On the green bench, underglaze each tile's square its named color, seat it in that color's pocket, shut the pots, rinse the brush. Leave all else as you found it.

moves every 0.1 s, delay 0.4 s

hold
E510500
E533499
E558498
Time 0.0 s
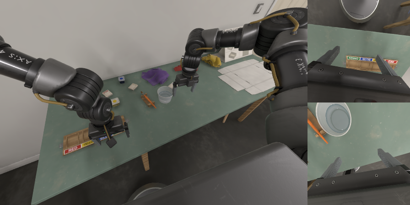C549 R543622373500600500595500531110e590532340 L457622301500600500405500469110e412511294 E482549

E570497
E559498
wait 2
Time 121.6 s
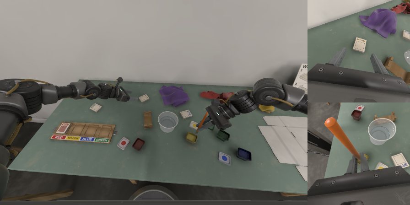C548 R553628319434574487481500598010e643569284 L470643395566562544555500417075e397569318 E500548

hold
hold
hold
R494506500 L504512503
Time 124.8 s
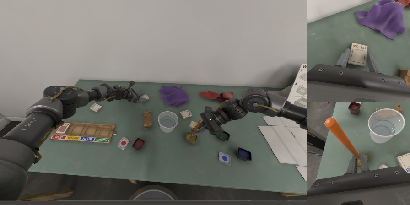C548 R551640319434574487481500598010e640576286 L481657401567562541552500415051e413582320 E500548

hold
hold
R500487500 L500489500
R500475500e503486501 L499478499500501500500
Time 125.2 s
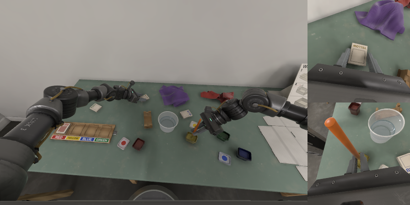C548 R551640319434574487481500598010e640576286 L481657401567562541552500415051e413582320 E500548

R500466500500499500500e504481501 L496474491500507500500
R499465499e503481502 L494480478500516500500
R498459500 L491490468500524500500
R495455504500501500500 L490499461500529499500
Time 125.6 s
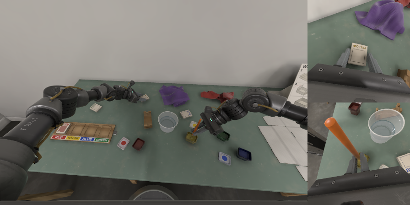C548 R551637319434574487481500598010e641573286 L481655401567562541552500415051e411578320 E500548

R480463517500502500500 L488504458500532499500
R464477531500504501500 L487507459500531500500
R453490541500505501500 L490513471499522500500
R451498544500506500500 L495519485499512500500
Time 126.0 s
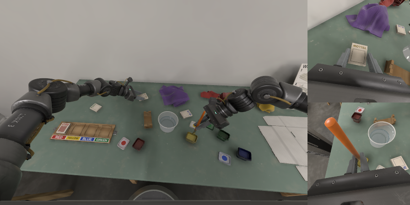C548 R550621320434574487481500598010e642565287 L478648392575562524530501405051e405573321 E500548

R450502544500506500500 L499519494
R451505543500506500500 L500514498
R451508543501506500500e452501532 L501507499
R450510543501506500500
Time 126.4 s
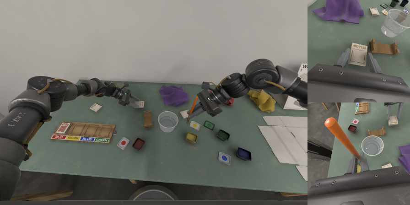C548 R536613332433574490486500599010e628565302 L474652378579562497496500400051e408574321 E500548

R451513543501507500500
R452516543501507500500
R453518542501506500500
R454519541501506500500
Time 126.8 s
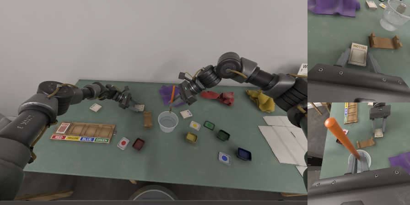C548 R516615350433574495494501600010e608565316 L474657377579562495493500400051e410578321 E500548

R461517535501505500500
R468516528501504500500 L500500500
R475517517501503500500
R478521508
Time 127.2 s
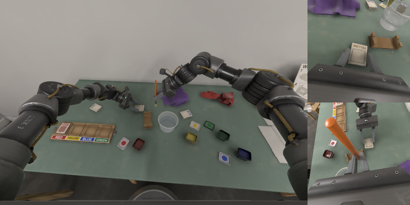C548 R496621366433574500501501600010e585567324 L474657377579562495493500400051e410578321 E500548

R480524503
R481523501
R487515500
hold
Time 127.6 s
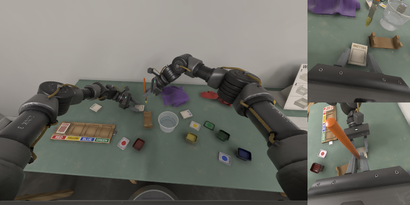C548 R483628376433574504506500600010e569569326 L474657377579562495493500400051e410578321 E500548

hold
R501500500
hold
hold
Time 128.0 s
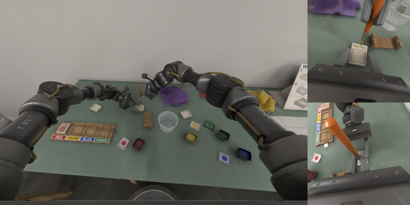C548 R477636377433574504506500600010e562573326 L474657377579562495493500400051e410578321 E500548

hold
hold
hold
hold
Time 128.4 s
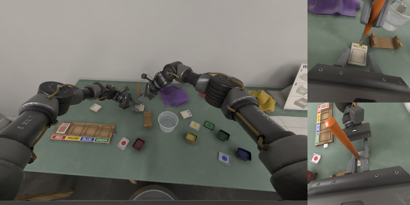C548 R477636377433574504507500600010e562573326 L474657377579562495493500400051e410578321 E500548

hold
hold
hold
hold
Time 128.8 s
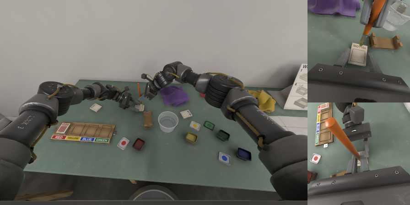C548 R477636377433574504507500600010e562573326 L474657377579562495493500400051e410578321 E500548

hold
hold
hold
hold
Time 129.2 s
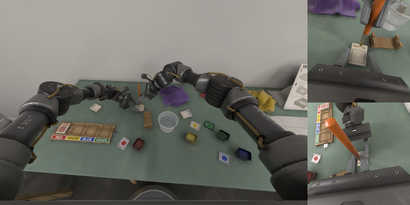C548 R477636377433574504507500600010e562573326 L474657377579562495493500400051e410578321 E500548

hold
hold
hold
hold
